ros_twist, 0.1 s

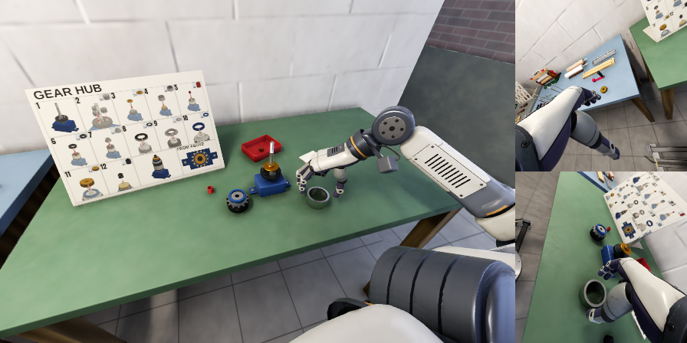R 338 -405 897, 0 0 -100, 77 64 0, 70, tips 15 4 125, 24 89 126, 6 89 125, -10 40 66, -21 39 60. L 376 499 1090, 0 0 -100, -100 0 0, 96, tips 15 12 123, 21 -106 124, 4 -106 125, -13 -107 122, -28 -104 102. Base. Head -36 41. Camera 119 -49 1292, 62 -44 -65, -58 -81 0

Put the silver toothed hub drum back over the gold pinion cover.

right_twist: {linear: {x: -0.001, y: 0.000, z: -0.050}, angular: {x: 0.00, y: 0.00, z: 0.00}}
right_gripper: {position: 0.069}
right_thumb: {thumb_x: -0.002, thumb_y: 0.023, thumb_z: 0.001}
right_index: {index_x: 0.000, index_y: -0.016, index_z: 0.000}
right_middle: {middle_x: 0.000, middle_y: -0.021, middle_z: 0.000}
right_ring: {ring_x: 0.000, ring_y: 0.000, ring_z: 0.000}
right_little: {little_x: 0.000, little_y: 0.000, little_z: 0.000}
left_twist: {linear: {x: 0.000, y: 0.000, z: 0.000}, angular: {x: 0.00, y: 0.00, z: 0.00}}
left_gripper: {position: 0.096}
left_thumb: {thumb_x: 0.000, thumb_y: 0.000, thumb_z: 0.000}
left_index: {index_x: 0.000, index_y: 0.000, index_z: 0.000}
left_middle: {middle_x: 0.000, middle_y: 0.000, middle_z: 0.000}
left_ring: {ring_x: 0.000, ring_y: 0.000, ring_z: 0.000}
left_little: {little_x: 0.000, little_y: 0.000, little_z: 0.000}
cmd_vel: {linear: {x: 0.000, y: 0.000}, angular: {z: 0.00}}
head: {pan: 0.00, tilt: 0.00}
